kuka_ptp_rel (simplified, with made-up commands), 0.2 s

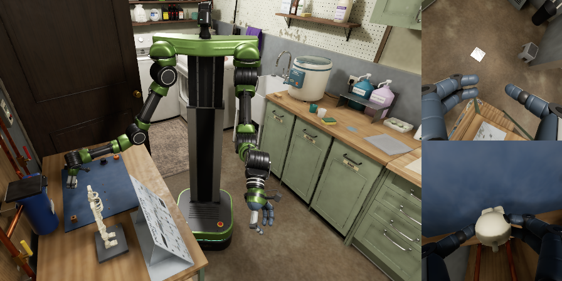R joints 54 26 63 -44 -85 -64, 359 -756 63, 11 -32 -94, 94 33 0, 44, tips 0 -30 132, 12 32 135, -12 32 135. L joints 0 45 76 7 -61 140, 843 250 367, 44 30 -85, 82 -52 24, 40, tips 0 29 129, 12 -28 131, -12 -28 130. Torso joints 676. Base. Camera 1363 72 1069, -83 -2 -55, -4 100 2

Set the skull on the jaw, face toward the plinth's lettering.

R: PTP_REL {A1 -0.01, A2 0.14, A3 -0.20, A4 0.00, A5 0.04, A6 0.05}
R: GRIP(30.0)
L: GRIP(40.1)
